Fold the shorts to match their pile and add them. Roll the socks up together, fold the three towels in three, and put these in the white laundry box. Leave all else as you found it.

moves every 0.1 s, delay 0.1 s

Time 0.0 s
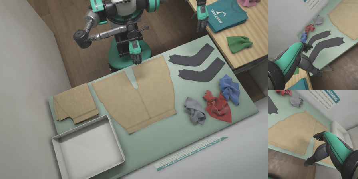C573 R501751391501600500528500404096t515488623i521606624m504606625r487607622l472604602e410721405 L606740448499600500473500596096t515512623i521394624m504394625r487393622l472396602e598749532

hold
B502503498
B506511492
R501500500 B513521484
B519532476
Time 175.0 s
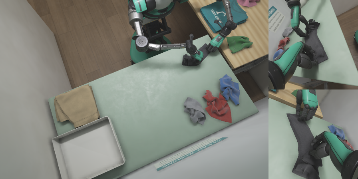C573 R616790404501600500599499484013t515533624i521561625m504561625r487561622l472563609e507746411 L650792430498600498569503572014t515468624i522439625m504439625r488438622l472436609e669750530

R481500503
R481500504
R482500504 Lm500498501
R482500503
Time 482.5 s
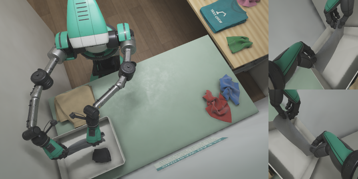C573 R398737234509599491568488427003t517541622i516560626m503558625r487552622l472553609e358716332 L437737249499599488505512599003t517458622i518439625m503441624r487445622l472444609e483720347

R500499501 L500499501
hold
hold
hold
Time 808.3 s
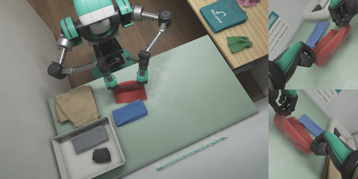C573 R460768341499600502546502411000t519548622i519561627m503554624r487550622l473552609e365742357 L504768349500600502513498599001t516455622i518438625m503440625r487445622l472443609e548726447

R503511482503499501500 L503511482503500500500
R502512480503500500500 L503513480503500501500
R503514479503500500500 L504515480502501501500
R503515479503500500500 L504515480502501500500
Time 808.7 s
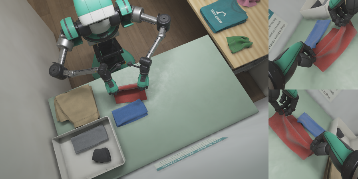C573 R461773333498600507547507412000t519548622i519561627m503554624r487550622l473552609e366744357 L506773341499600507514493599001t516455622i518438625m503441625r487445622l472443609e545728440

R503516480502500500500 L503516480502500501500
R503516481502500499500m501492497 L503516481503499501500
R503516482503500500500 L503516482503499501500e489504484
R503515483503500500500 L503515483502500500500l501501500e489503485
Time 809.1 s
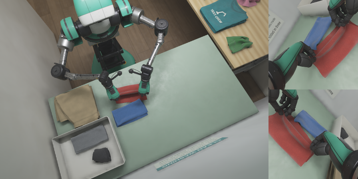C573 R462780325498599511548511413000t519548622i519561627m503553624r487550622l473552609e368746357 L507780333498599511514489598001t516455622i518438625m503441625r487445622l472443609e541731432

R503513485502500500500r500499500 L503515485502500500500
R502514487 L502514486502500500500
R502513488502500500500 L502512487502500500500
R501510490 L501510491
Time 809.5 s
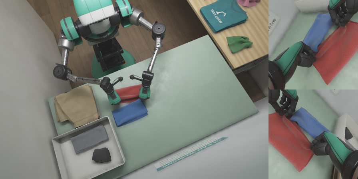C573 R464786318497599514548514413000t519548622i519561627m503553624r487550622l473552609e371748357 L509786327497599515514486598001t516455622i518438625m503441625r487445622l473444609e537733426

R501504495 L501505496
hold
hold
hold
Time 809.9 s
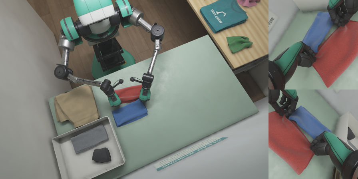C573 R464788317497599515548515413000t519548622i519561627m503553624r487550622l473552609e372749357 L509788325498599515514485598001t516455622i518438625m503441625r487445622l473444609e535734423

hold
hold
L500500499
hold
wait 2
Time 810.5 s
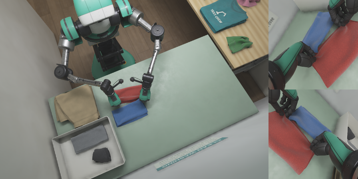C573 R464788317497599515548515413000t519548622i519561627m503553624r487550622l473552609e372749357 L509788325498599515514485598001t516455622i518438625m503441625r487445622l473444609e534734423

R500499500499501500500t500522488i501477491m501494497r500501500 L500499500499500501500t503477488i502520493m501508497l500499500
R500499499498500499500t498510494i501484494m501497498r500504500l499503500 L500499499498500501500t502489495i502513496m501505498r500498500l499497500
R500499499498500499500t496491501i501496497m501506500r500511500l500507500 L500499499t499506501i501504499m501500500r500494500l500494500
R499499498498500499500t495488503i501496499m500504501r500507500l500506500e497497500 L500499499498500500500t498511502i499501499m500499500l500494500
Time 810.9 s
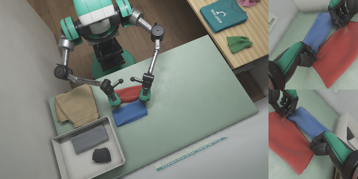C573 R464788316498599514548513413000t520548622i520561627m504553624r487551622l473553609e372749357 L509788324497599514514487598001t517456622i522439626m504441625r487445622l473443609e535734423

R500499499498500499500t494481504i501501499m500511502r500508500l500510500 L500498499497500500500t498516502i500497499m500495500r500492500l500493500
R500498499498500498500t494485502i500500499r500503500l500506500 L501499499497500500500t498512502i500497501m500497501r500497500l500497500
R501498500498500498500t498488500i500507499m500509500r500508500l500508500 L500499499498500501500t499508501i500494501m500494501r500494500l500494500
R500498499498500499500t500499500i500501500m500501500r500502500l500502500 L500498499498500501500t500502500i500497500m500497500r500497500l500497500
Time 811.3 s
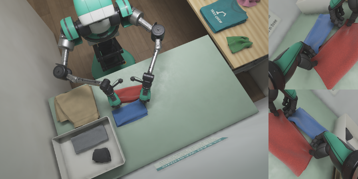C573 R464788316500599511548510413017t514530625i521561625m504563626r487561622l473564609e371749357 L509788324497599510514490599020t515472625i521437626m504437626r487437622l473435609e535734424

R500496499497500500500t501497500i500506501m500504500r500506500l500506500 L500495500497500500500t500502500i500496500m500496500r500496500l500495500
R499493500497500500500t501499500m500502500 L500492501497500499500t501500500i500499500m500499500r500499500l500499500
R499487503496500499500t500495500i500506500m500505500r500506500l500506500 L500487502496500499500t500504500i500496500m500496500r500496500l500496500
R499482506496500499500t500499500i500501500m500501500r500502500l500501500 L499483505495500499500t500502500i500498500m500498500r500498500l500498500
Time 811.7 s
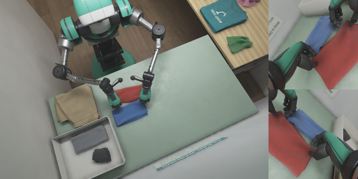C573 R464786315500600507548506412026t515526624i521567626m504568625r487568622l473570609e370748357 L509786323497600507514494599025t515473625i521433625m504433626r487433622l473431609e537734426

R497479513494500499500t500495500i500505500m500505500r500505500l500505500 L499479513494500499500t500505500i500495500m500495500r500494500l500494500
R496480522492500499500t500498500i500502500m500502500r500502500l500502500 L497478522493500499500t500502500i500498500m500498500r500498500l500498500e517489525
R494484531491500498500t500494500i500506500m500506500r500506500l500506500 L496482531491500499500t500506500i500494500m500494500r500495500l500495500e521491534
R493488537492500497500t500498500i500501500m500501500r500501500l500501500 L494487537490500500500t500502500i500499500m500499500r500499500l500499500e522496540
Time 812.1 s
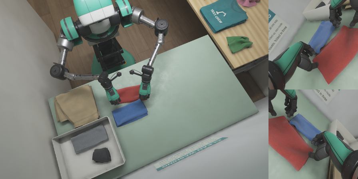C573 R463778321503600497548496412034t515522624i521571626m504572625r487572622l473574609e366747357 L508777329499600497514503599034t515477625i521429625m504429626r487428622l472426609e541731433

R492494537493500497500t500494500i500506500m500506500r500506500l500506500 L494494537492500501500t500506500i500494500m500494500r500494500l500494500
R494498533494500497500t500498500i500501500m500501500r500501500l500501500 L495497533493500501500t500502500i500499500m500499500r500498500l500498500
R496502524496500498500t500495500i500505500m500505500r500505500l500505500e492500502 L496501524495500501500t500505500i500495500m500495500r500495500l500495500
R497503517498500499500 L497502516497500501500
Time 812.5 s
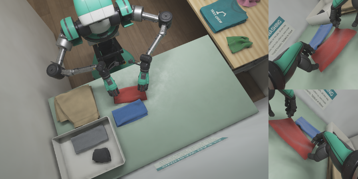C573 R460775333507599487547486413043t515518624i521576626m504576626r487577622l473579609e360747359 L506775342498599486514514598043t515482625i521424626m504424626r487423622l472421609e549731448

R498501508 L498502508
R499501503500500500500
hold
hold
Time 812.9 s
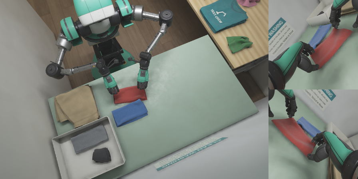C573 R460776338508599485547483413049t514515624i521579626m504579626r487580622l473582609e359747359 L505776346498599483514517598049t514485625i521421625m504421626r487421622l472418609e551732453

R500508500499500500500t501501500i500499500m500499500r500499500l500499500 L501508501500499500500t501499500i500501500m500501500r500501500l500501500
R500516499 L502516502499498500500
R499520499499501499500 L502521502498498500500
R499518499499501499500 L502518501498498500500
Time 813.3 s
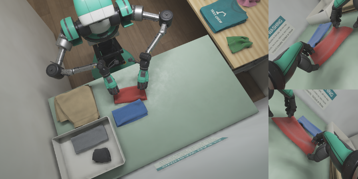C573 R460780337508598484547482413048t515516624i521578626m504579626r487579622l473581609e358748359 L506780346498598482512518598047t515484625i521422625m504422626r487421622l472419609e551733453

R500517500498501499500 L501517502499498500500
R500516500498501499500i500499500r500498500l500498500 L500515501499498501500m500501500r500502500l500502500
R500514500t500505499i500497499m500498499 L500514501499499501500t500495499i500503499m500502499e500503501
R500513500t500501500i500499500m500498500 L500512500t500498500i500502500l500501500
